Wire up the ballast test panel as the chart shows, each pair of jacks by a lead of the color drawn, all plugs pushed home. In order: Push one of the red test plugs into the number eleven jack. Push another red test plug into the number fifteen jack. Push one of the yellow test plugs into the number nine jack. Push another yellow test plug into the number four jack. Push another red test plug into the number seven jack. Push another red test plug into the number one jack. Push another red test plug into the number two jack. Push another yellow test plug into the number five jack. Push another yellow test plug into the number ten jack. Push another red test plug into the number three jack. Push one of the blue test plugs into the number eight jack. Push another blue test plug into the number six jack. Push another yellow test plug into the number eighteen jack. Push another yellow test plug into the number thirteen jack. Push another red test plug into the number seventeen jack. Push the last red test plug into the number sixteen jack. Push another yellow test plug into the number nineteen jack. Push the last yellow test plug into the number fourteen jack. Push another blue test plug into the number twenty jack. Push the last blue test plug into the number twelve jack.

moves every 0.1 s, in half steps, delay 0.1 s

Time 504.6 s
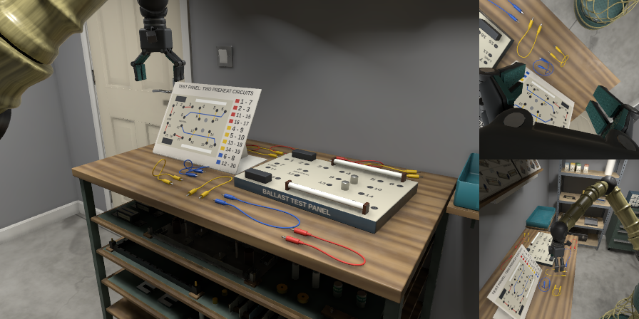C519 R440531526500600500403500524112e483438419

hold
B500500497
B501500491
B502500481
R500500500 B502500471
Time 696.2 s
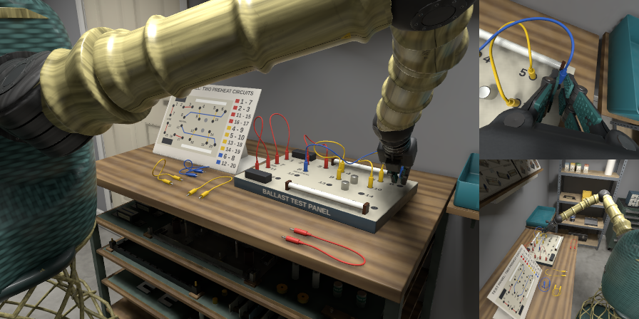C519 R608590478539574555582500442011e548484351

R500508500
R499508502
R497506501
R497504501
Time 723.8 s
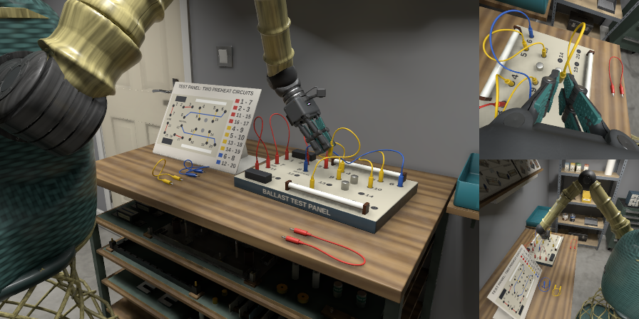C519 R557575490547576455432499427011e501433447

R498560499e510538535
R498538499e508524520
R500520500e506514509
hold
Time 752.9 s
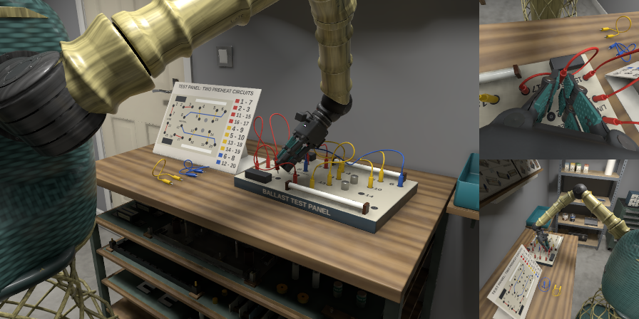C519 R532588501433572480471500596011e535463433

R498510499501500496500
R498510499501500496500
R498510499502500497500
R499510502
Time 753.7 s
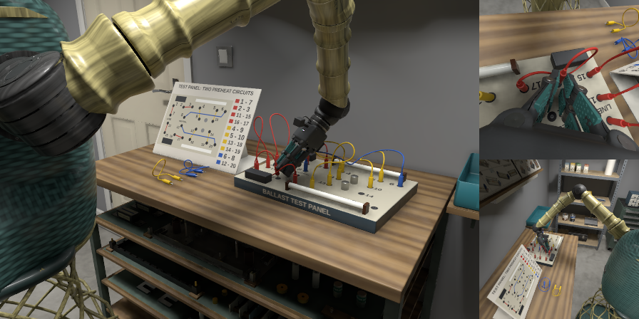C519 R532592501436574481471499596011e535463434

R500506500
R500504500501500496500
R503500502504500483500
R506496502507500471500
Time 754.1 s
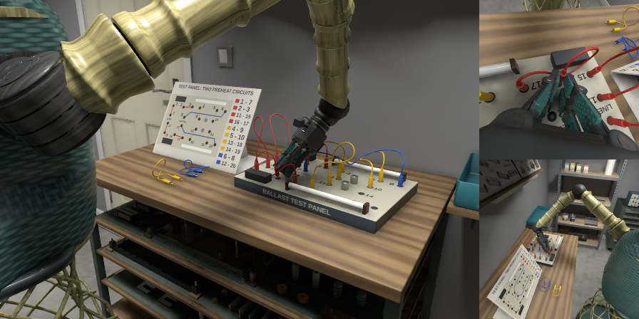C519 R532593501437576481471500596011e535463434

R506496502510500466500
R506496502510500466500
R504494501510500466500e457442500
R503492499508500469500
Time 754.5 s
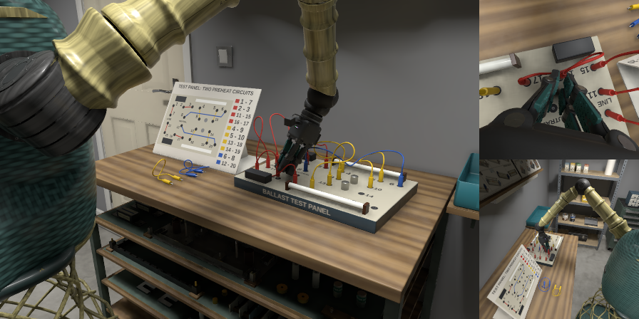C519 R533592501457590488471500596011e527452434

R503494499504500483500
hold
hold
hold
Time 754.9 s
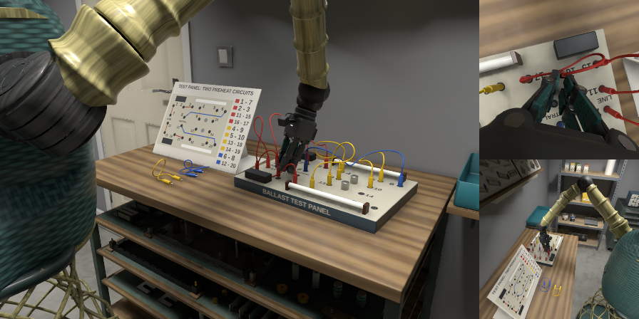C519 R533591501467594490471500596011e522445434

hold
R498502499
R497508498
R497514498
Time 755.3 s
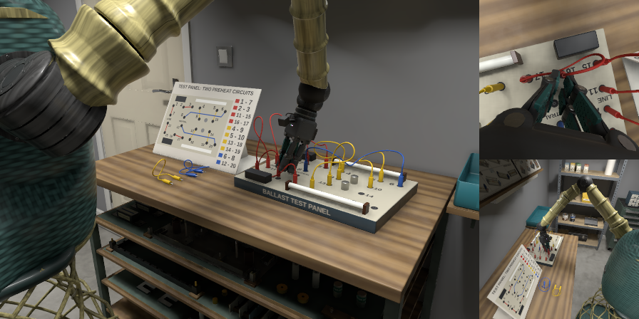C519 R533591501467594490471500596011e522445434

R498520499
R498524499
R498526499
R498520499
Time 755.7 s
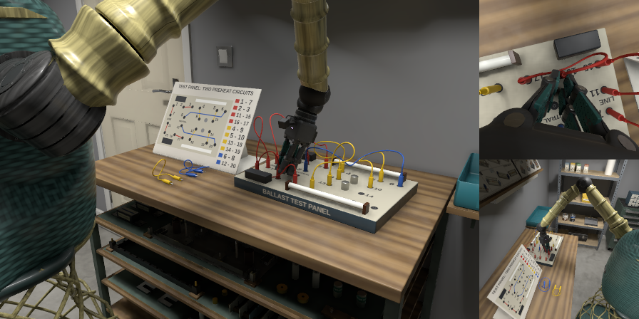C519 R533593501466593490471500596011e523447435

R501518498501500496500
R501516498
hold
hold
R500508500
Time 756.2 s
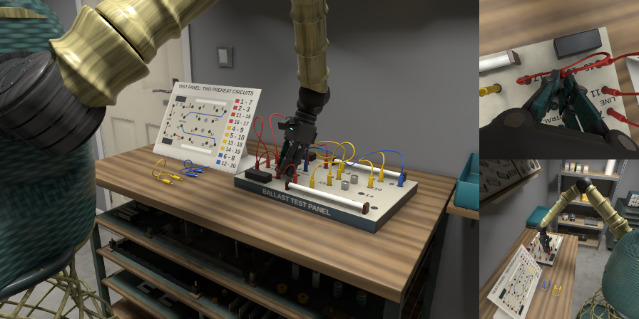C519 R533594501466594490471500596011e523447436

R500502500499500497515
R500500500
hold
R498498499
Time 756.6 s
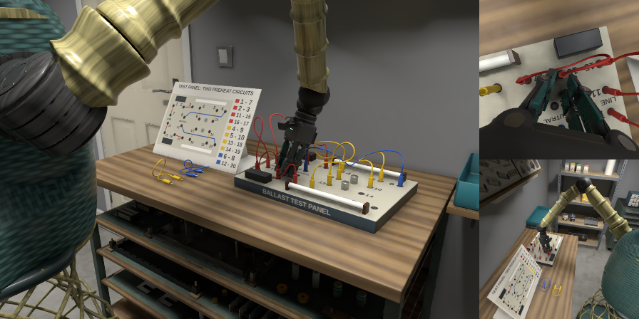C519 R533594501467594490471500596026e522447436

R500496500
R506480502
R512458503
R523424505e489468469
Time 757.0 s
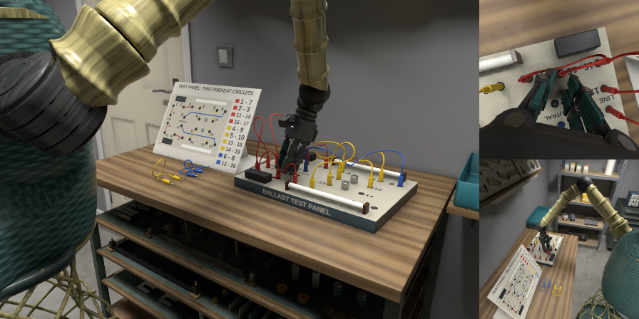C519 R534591501467594490471500596026e522446435

R529398510501496498500e484460463
R531390515502480497500e475458472
R523396520502462494500e472462484
R506410523504444491500e469466492
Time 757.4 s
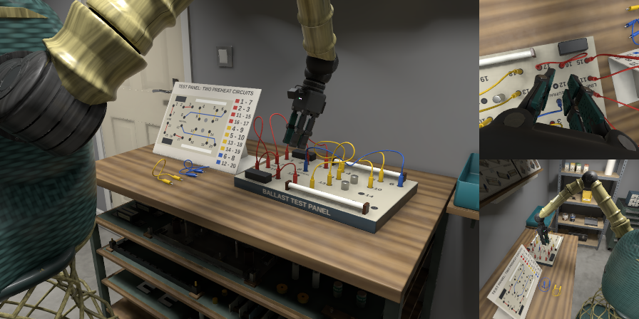C519 R540569503470595488462499592026e518437429

R488428521505430489500e468468494
R470440523508424488500
R456450524511424491500
R442464519512424493500
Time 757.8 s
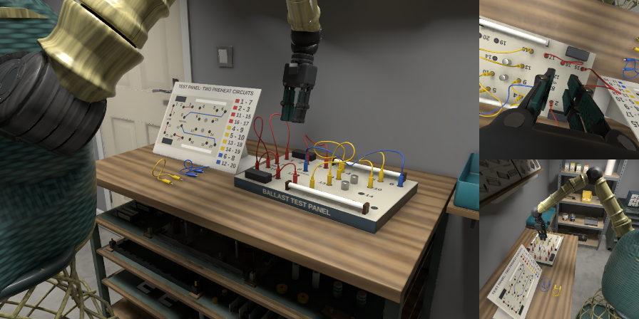C519 R537554508486597482421500561026e511430426

R436476518512424493500e486478474
R432486515512424496500
R429492513514424500500
R429496510516424501500
